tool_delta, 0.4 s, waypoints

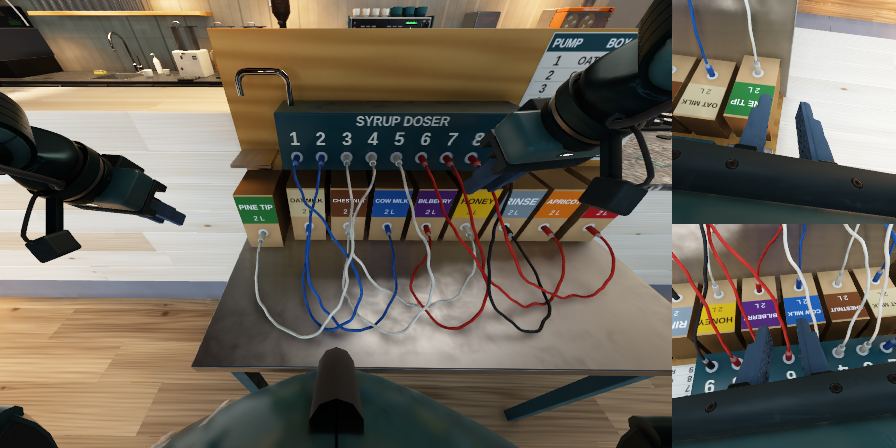R 220 176 291, -9 86 50, -98 0 -18, 26. L -288 243 295, 8 87 49, -99 0 15, 26. Base. Head 0 41. Camera 1302, 0 66 75, 100 0 0

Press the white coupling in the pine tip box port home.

R527408469496503492500 L493546430505501510500 B500500500
